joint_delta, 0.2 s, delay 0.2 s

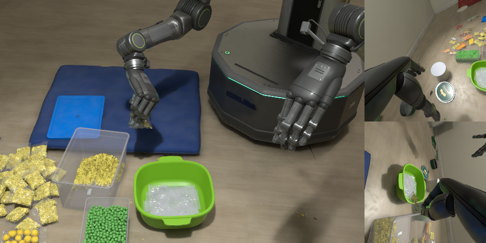R joints 18 4 79 46 -66 -105, 670 -138 214, 56 5 -83, -3 100 4, 0, tips 14 48 149, 19 64 150, 8 53 75, -12 52 67, -26 50 61. L joints 29 35 111 31 -99 19, 660 381 496, 0 0 -100, -100 0 0, 114, tips 18 13 147, 25 -124 148, 5 -125 149, -15 -125 145, -33 -123 122. Torso joints 273. Camera 1468 729 1151, -60 -51 -62, -67 74 4

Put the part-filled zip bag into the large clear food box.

R629544299565569466501t504512497i501489497m500500501r500500500l501499500 L500500501500500500500t500500500i500500500m500500500r500500500
